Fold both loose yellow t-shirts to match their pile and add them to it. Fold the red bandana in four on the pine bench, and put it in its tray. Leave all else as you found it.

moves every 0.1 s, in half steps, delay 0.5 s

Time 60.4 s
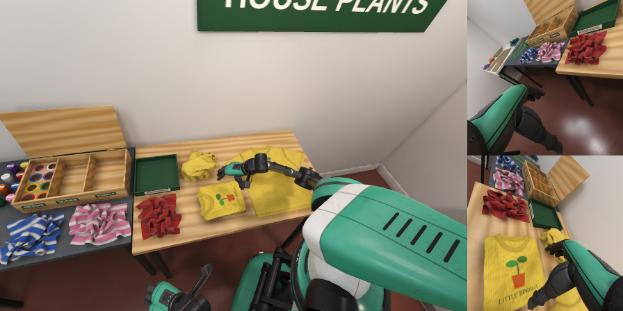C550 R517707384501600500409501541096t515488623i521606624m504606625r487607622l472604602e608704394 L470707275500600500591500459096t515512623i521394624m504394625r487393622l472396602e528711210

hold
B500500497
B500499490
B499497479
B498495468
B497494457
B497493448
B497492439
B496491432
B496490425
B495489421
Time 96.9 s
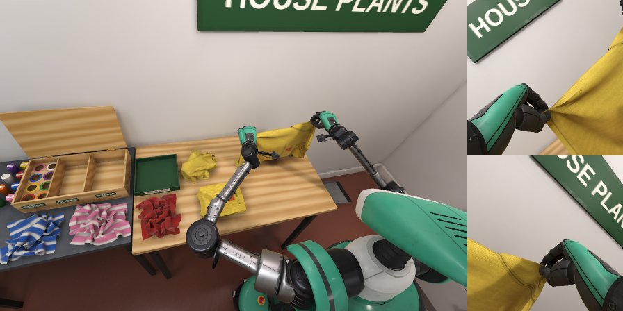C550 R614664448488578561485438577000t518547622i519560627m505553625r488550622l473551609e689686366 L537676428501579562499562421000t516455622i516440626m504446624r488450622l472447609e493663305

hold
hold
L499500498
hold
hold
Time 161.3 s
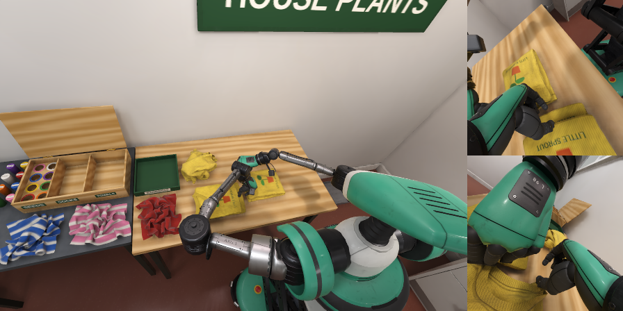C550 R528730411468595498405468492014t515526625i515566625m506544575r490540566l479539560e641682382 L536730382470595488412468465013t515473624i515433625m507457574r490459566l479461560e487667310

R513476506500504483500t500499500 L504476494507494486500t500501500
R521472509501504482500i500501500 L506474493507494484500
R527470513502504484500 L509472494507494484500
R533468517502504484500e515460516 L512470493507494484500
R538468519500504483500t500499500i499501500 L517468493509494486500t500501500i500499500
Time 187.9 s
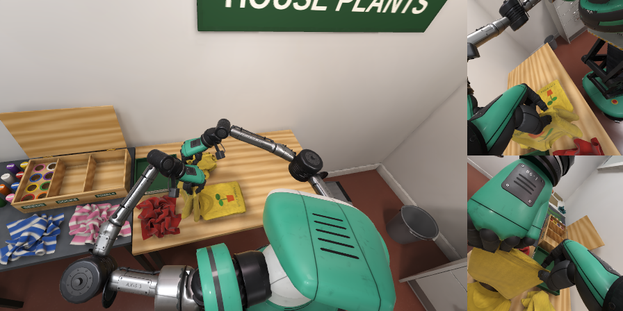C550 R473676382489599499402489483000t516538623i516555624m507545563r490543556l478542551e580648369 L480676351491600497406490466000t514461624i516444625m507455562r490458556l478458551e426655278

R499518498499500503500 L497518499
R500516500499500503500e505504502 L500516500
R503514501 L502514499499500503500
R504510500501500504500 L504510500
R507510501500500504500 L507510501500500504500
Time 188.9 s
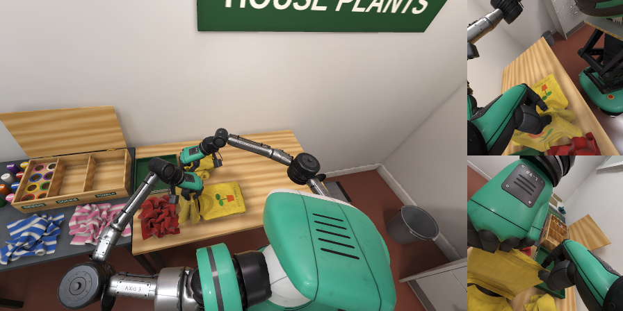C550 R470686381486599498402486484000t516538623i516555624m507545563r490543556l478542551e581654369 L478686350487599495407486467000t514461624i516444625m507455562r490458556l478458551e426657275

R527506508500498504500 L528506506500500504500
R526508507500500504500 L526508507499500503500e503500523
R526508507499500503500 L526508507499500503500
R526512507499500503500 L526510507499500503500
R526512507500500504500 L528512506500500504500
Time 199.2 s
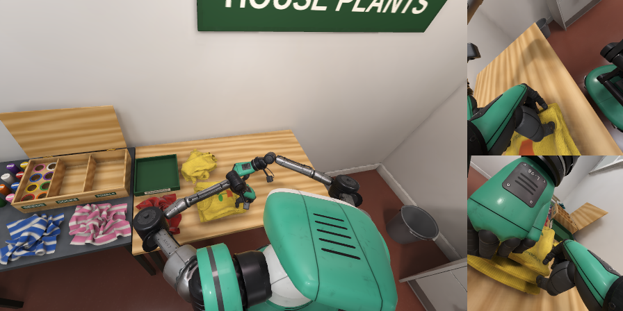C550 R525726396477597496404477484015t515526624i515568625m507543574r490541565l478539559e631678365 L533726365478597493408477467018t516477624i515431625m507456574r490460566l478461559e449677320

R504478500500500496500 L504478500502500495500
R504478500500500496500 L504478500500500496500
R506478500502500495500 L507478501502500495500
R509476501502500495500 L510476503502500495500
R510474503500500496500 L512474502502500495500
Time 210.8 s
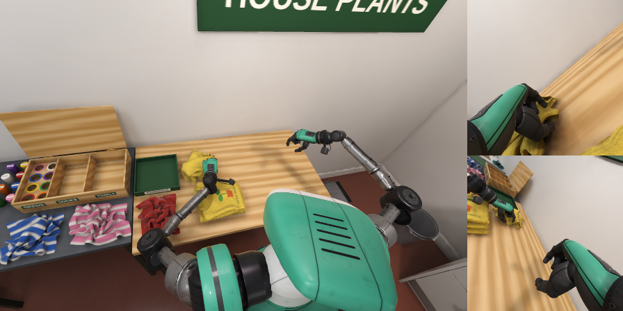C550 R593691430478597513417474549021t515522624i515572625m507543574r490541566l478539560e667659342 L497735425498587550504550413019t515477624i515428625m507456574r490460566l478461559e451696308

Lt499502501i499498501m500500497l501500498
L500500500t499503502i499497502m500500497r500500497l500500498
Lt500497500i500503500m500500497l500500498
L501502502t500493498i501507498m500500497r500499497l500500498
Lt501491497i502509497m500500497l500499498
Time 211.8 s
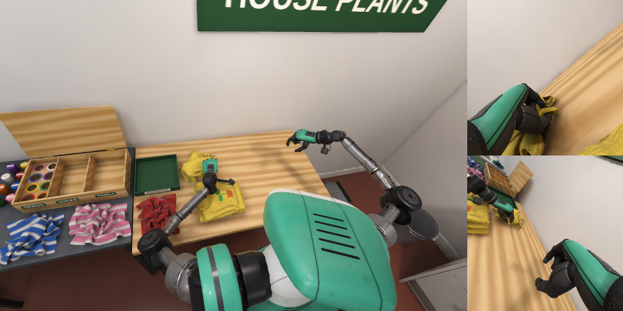C550 R593691430478597513417474549021t515522624i515572625m507543574r490541566l478539560e667659342 L497736426498587550504550413000t516459622i516441623m507456566r490460559l479460554e452696309

Lt503474487i505526487
Lm500500499
Li505527487
Lt503474487
L500500500
Lt503473486i505528486
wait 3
L500488500
L500474500
L501466502498500501500
L503466501497500499500
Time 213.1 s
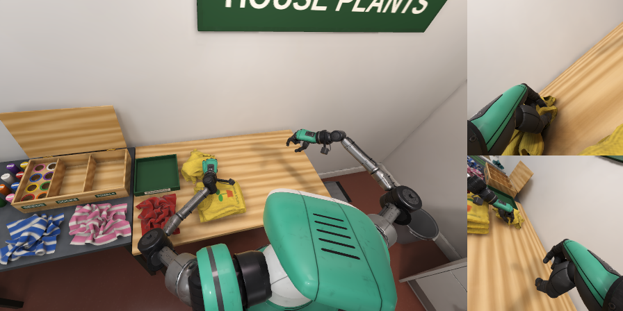C550 R593691430478597513417474549021t515522624i515572625m507543574r490541566l478539560e667659342 L497736426498587550504550413000t516458622i516441624m507455562r490457556l478458551e452696309

L503464501
L501464502497500499500
L503462501
L503462503
L503462503498498501500e494480511
L503460503
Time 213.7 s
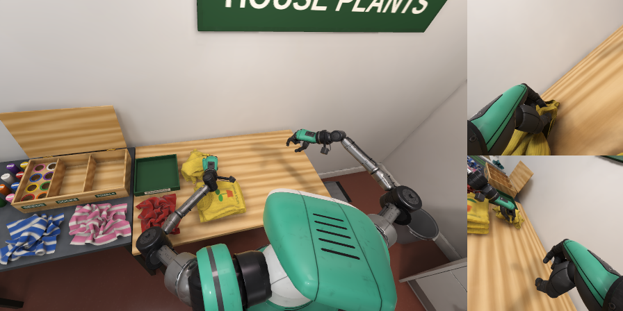C550 R593691430478597513417474549021t515522624i515572625m507543574r490541566l478539560e667659342 L497730426498587549504549413000t516458622i516441624m507455562r490457556l478458551e451694310

L504460500498500501500
L505462502500502500500
L508460503
L510458504502502499500
L514458503
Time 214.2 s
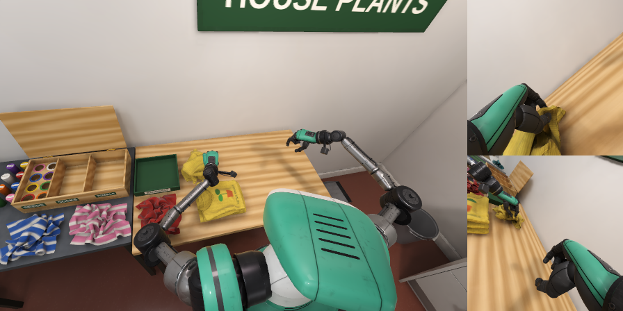C550 R593691430478597513417474549021t515522624i515572625m507543574r490541566l478539560e667659342 L497721426498588548504548412000t516458622i516441624m507455562r490457556l478458551e449690312

L515458505
L517458506500502500500
L519456505e503480518
L522456506502502499500e505480517
L524456506e507482519
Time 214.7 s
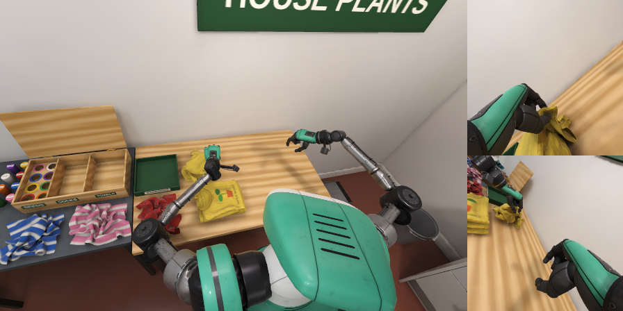C550 R593691430478597513417474549021t515522624i515572625m507543574r490541566l478539560e667659342 L499711427498588548503548412000t516458622i516441624m507455562r490457556l478458551e449686314

L525454507502502499500
L527454508
L527454508
L529452508502502499500
L529452508
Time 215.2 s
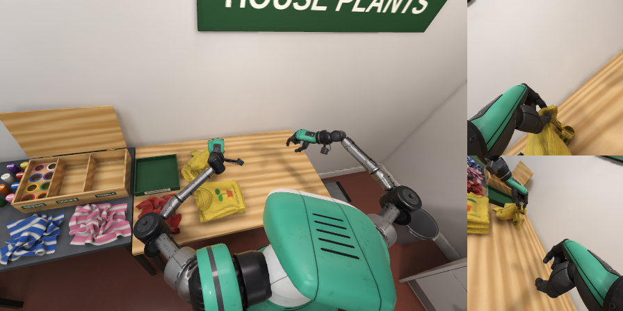C550 R593691430478597513417474549021t515522624i515572625m507543574r490541566l478539560e667659342 L504701428499588548502548412000t516458622i516441624m507455562r490457556l478458551e450682318

L532450509
L532450511501502502500
L532452511
L521470504
hold
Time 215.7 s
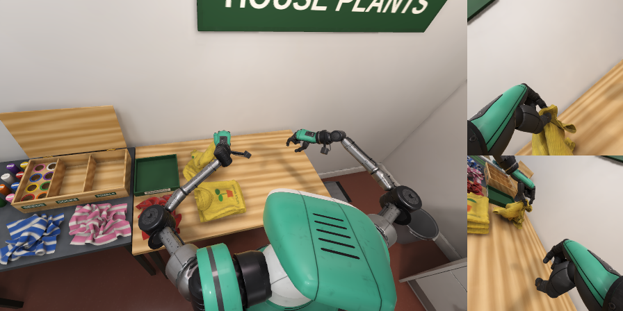C550 R593691430478597513417474549021t515522624i515572625m507543574r490541566l478539560e667659342 L510689430500587549501549413000t516457622i516441624m507455562r490457556l478458551e453678323

hold
hold
hold
hold
hold
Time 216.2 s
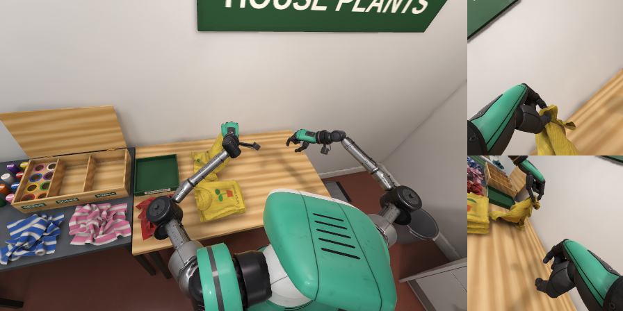C550 R593691430478597513417474549021t515522624i515572625m507543574r490541566l478539560e667659342 L518678433500587550499550413000t516457622i516441624m507455562r490457556l478458551e458674329

hold
hold
hold
hold
hold
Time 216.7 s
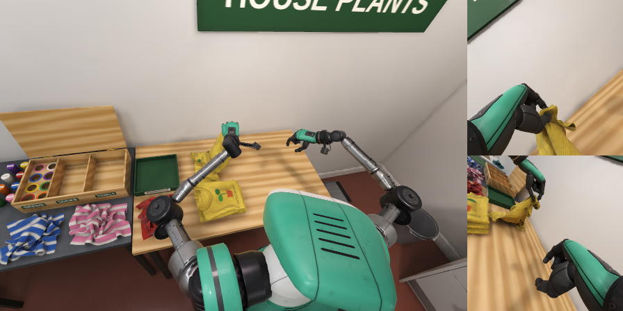C550 R593691430478597513417474549021t515522624i515572625m507543574r490541566l478539560e667659342 L518678432500587550499550413000t516457622i516441624m507455562r490457556l478458551e458674329

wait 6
Re498512501
Re496524501
Re494530502
Re494530502
Re493532503 Le497494499
Re491536504
Re487538505
Re486542503 L500500500
Re481544506
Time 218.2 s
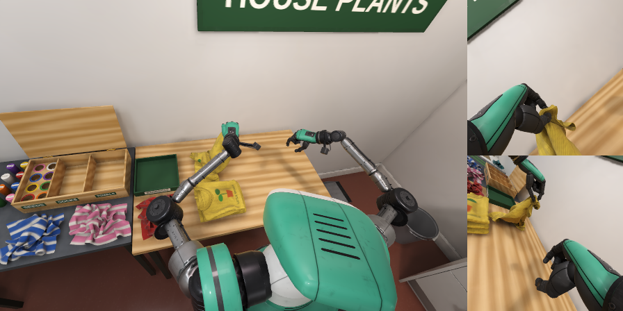C550 R593691430477597513417474549021t515522624i515572625m507543574r490541566l478539560e666663342 L518678432500587550499550413000t516457622i516441624m507455562r490457556l478458551e458674329

Re477550507
Re476546505 L500492500
R499500496501502504500 L499476503502500499500
R496498495504502505500 L499456507504500499500
R494502491505502507500 L499452507504500500500
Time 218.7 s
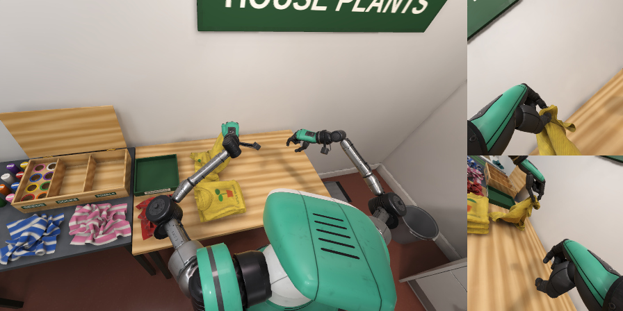C550 R593691430477596513417474549021t515522624i515572625m507543574r490541566l478539560e664672343 L518678433500587550499550413000t516457622i516441624m507455562r490457556l478458551e458673329

R494500491505502507500 L498450505504500500500
R494502491505502507500 L496450506504500500500
R494500491505502507500 L498450505
R492502490505502507500 L500448504504500500500e503472507
R492500490505502507500 L499448503
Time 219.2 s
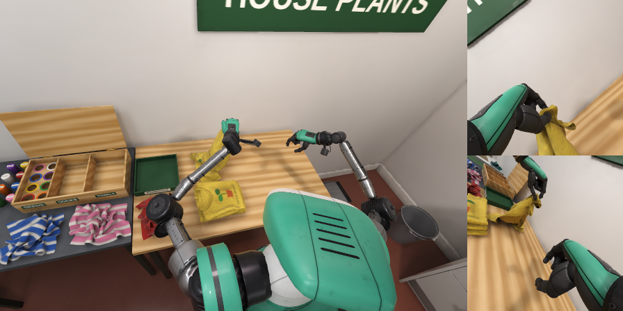C550 R593691429475596515418471549021t515522624i515572625m507543574r490541566l478539560e661680343 L518673434501586551500551414000t516457622i516441624m507455562r490457556l478458551e459672330

R491502489505502507500 L497448503504500500500
R491502489505502507500 L499452503504500499500
R491502489506502509500 L499450503504500500500
R491500489504502509500 L498450501504500500500
R490502487503502507500 L500448500504500500500
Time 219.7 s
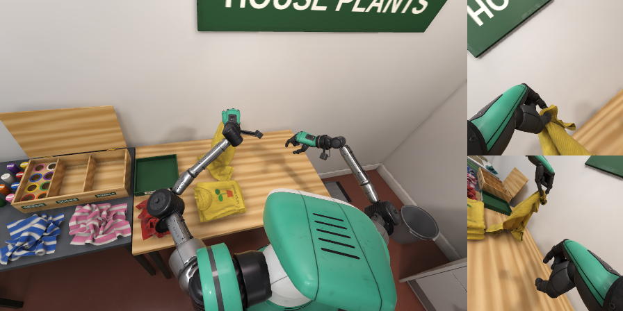C550 R591691428470593520421464549021t515522624i515572625m507543574r490541566l478539560e663681339 L517660435500584554499554416000t516457622i516441624m507455562r490457556l478458551e460666332

R491502489505502507500 L502450499504500499500
R488502487505502507500 L500450500504500500500
R491502489505502507500 L497450499504500500500
R490502487505502507500 L499448496504500500500e503472503
R491502489505502507500 L498450494e503472503
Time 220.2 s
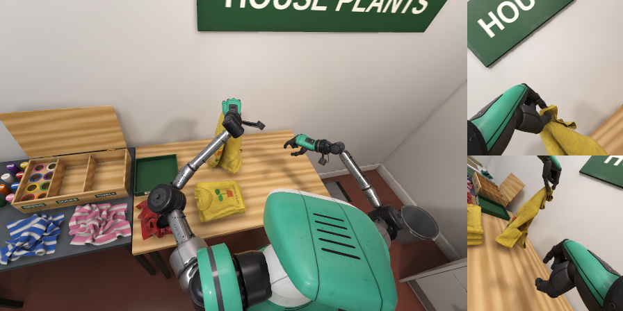C550 R589692425464590524424457549021t515522624i515572625m507543574r490541566l478539560e665682334 L517648436501582557499557418000t516457622i516441624m507455562r490457556l478458551e461661334

R488502487505502507500 L496450495504498500500e503474501
R489502489505502507500 L493450494e499476498
R491500489505502507500 L490450491504500500500
R491502489503502507500 L485450489504500500500
R491502489506502509500 L484450487
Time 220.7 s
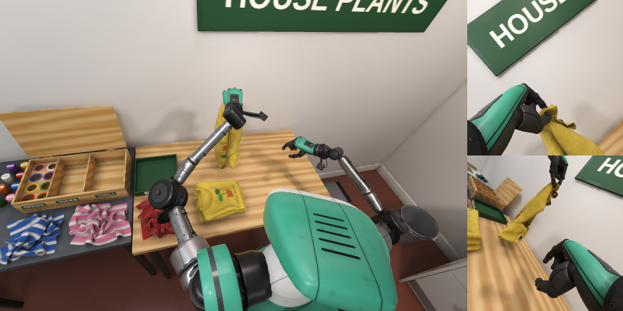C550 R586692422460587528428451549021t515522624i515572625m507543574r490541566l478539560e667683330 L517635436501580559499559420000t516457622i516441624m507455562r490457556l478458551e463655335

R491504489505502507500 L484448487504500499500
R491502489505502507500 L483450485504500500500
R491502489505502507500 L481450484504500500500
R492502490505502507500 L478450483504500500500
R493502492505502507500 L478450483
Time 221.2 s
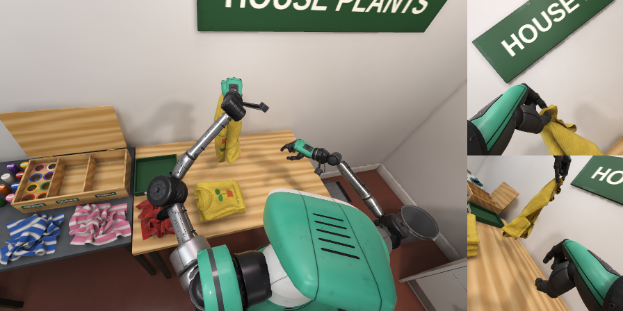C550 R583693420455583532432445548021t515522624i515572625m507543574r490541566l478539560e668685327 L514623434500578562500562422000t516457622i516441624m507455562r490457556l478458551e463649335

R493500492503502507500 L477450481504500499500
R494502491503502507500 L477450479504500499500
R495500493505502507500 L477450479504500500500
R495502493505500507500 L479456480
L488474487
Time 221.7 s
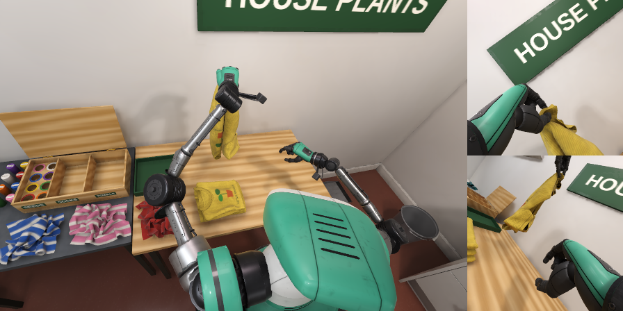C550 R581693417451579537436438547021t515522624i515572625m507543574r490541566l478539560e667689323 L509610431500576565500565424000t516457622i516441624m507455562r490457556l478458551e462644334

hold
hold
L501500502
hold
hold
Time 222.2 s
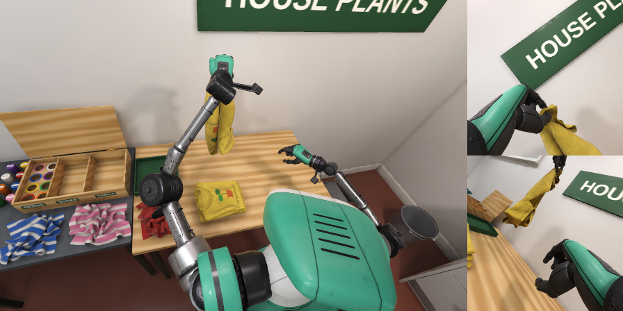C550 R579694416447574540441433545021t515522624i515572625m507543574r490541566l478539560e666693320 L504599426501575567500567425000t516457622i516441624m507455562r490457556l478458551e460639332

R499498498
hold
hold
hold
hold
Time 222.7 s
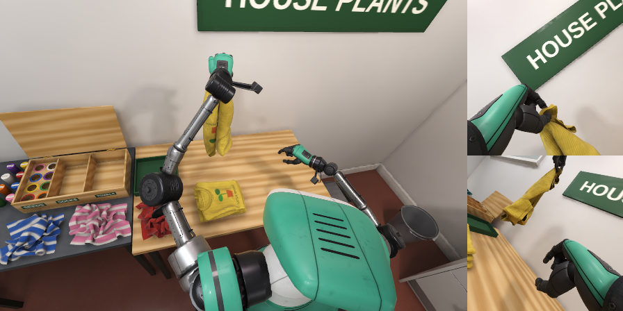C550 R579694416447574540441433545021t515522624i515572625m507543574r490541566l478539560e666693319 L504599426501575567500567425000t516457622i516441624m507455562r490457556l478458551e460639332

B500497500
B499489500
B498478500
B497467499
B497458499
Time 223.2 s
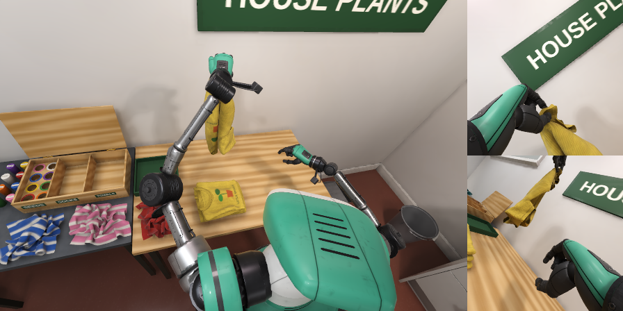C550 R579694416447574540441433545021t515522624i515572625m507543574r490541566l478539560e666693319 L504599426501575567500567425000t516457622i516441624m507455562r490457556l478458551e460639332

B497451499
R504500500 B496447500
B496445499
B496446499
B496450499
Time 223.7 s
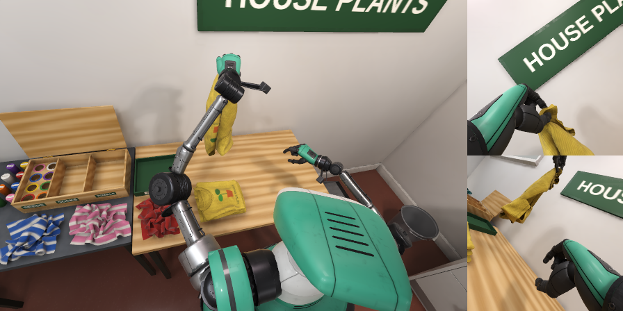C550 R588693417447574540441433545021t515522624i515572625m507543574r490541566l478539560e673693321 L512599428501575567500567425000t516457622i516441624m507455562r490457556l478458551e468639333

B496456500
B497464500
L492498497502500499500 B498474500
B499485499
L490500497
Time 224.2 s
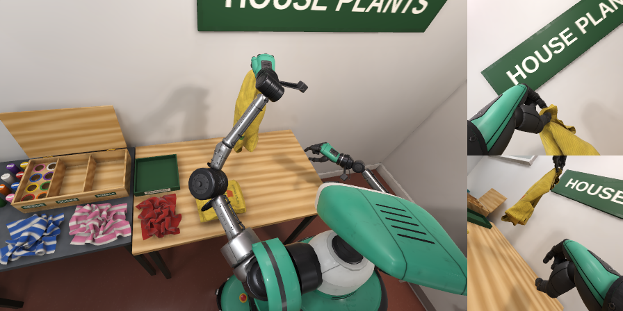C550 R616694422447574541441433545021t515522624i515572625m507543574r490541566l478539560e699693325 L541598433501575567499567425000t516457622i516441624m507455562r490457556l478458551e494639339

hold
hold
hold
hold
hold
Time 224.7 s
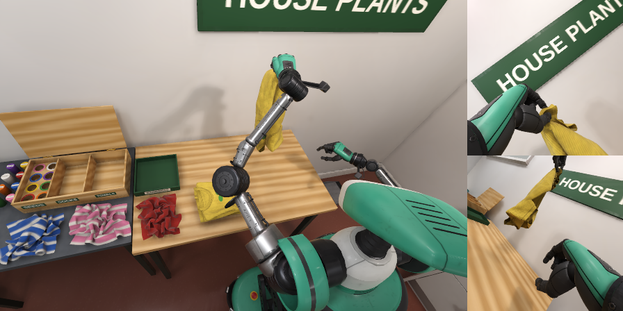C550 R631694425446574541441433545021t515522624i515572625m507543574r490541566l478539560e716693328 L556598436501574567499567426000t516457622i516441625m507455562r490457556l478458551e511639342

hold
hold
hold
hold
hold
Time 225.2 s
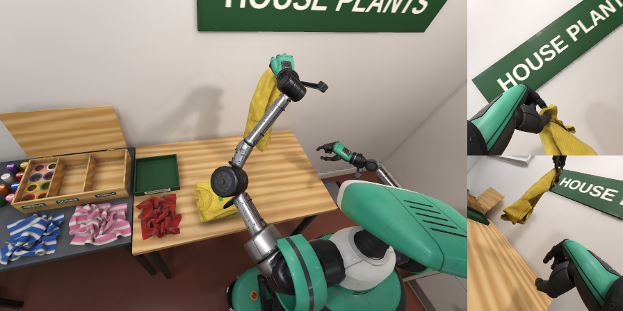C550 R630694425447574541441433545021t515522624i515572625m507543574r490541566l478539560e716693328 L555598436501574567499567426000t516457622i516441625m507455562r490457556l478458551e510639342

hold
hold
hold
hold
hold
